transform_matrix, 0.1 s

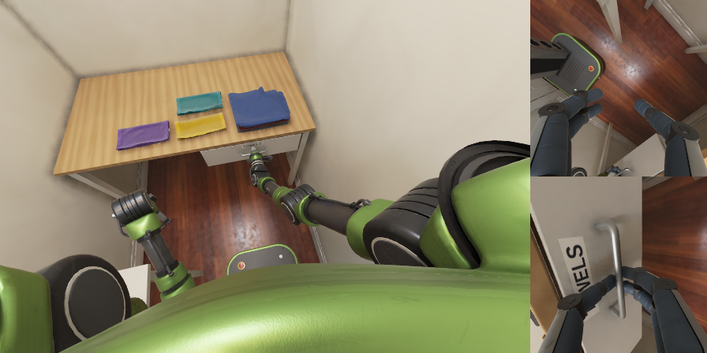R 686 -74 731, 74 0 -67, -67 -1 -74, 2, tips 0 -10 145, 12 10 147, -12 9 147. L 354 335 932, -8 -1 -100, 81 58 -7, 44, tips 0 31 145, 12 -30 146, -12 -30 147. Base. Head -12 64. Camera 94 -12 1652, 43 -9 -90, -21 -98 0
right matrix: 0.006 -0.670 0.742 0.686 -1.000 -0.005 0.003 -0.074 0.002 -0.742 -0.670 0.731; gripper: 0.002; thumb: 0.000 -0.010 0.145; index: 0.012 0.010 0.147; middle: -0.012 0.009 0.147
left matrix: -0.576 0.814 -0.075 0.354 0.817 0.577 -0.009 0.335 0.036 -0.066 -0.997 0.932; gripper: 0.044; thumb: 0.000 0.031 0.145; index: 0.012 -0.030 0.146; middle: -0.012 -0.030 0.147
base: 0.000 0.000 0.000
head: -0.211 1.116

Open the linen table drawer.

right matrix: 0.005 -0.670 0.743 0.687 -1.000 -0.005 0.002 -0.074 0.002 -0.743 -0.670 0.732; gripper: 0.000; thumb: 0.000 0.018 0.128; index: 0.012 -0.014 0.134; middle: -0.012 -0.014 0.134
left matrix: -0.576 0.814 -0.075 0.354 0.817 0.577 -0.009 0.334 0.036 -0.067 -0.997 0.931; thumb: 0.000 0.032 0.145
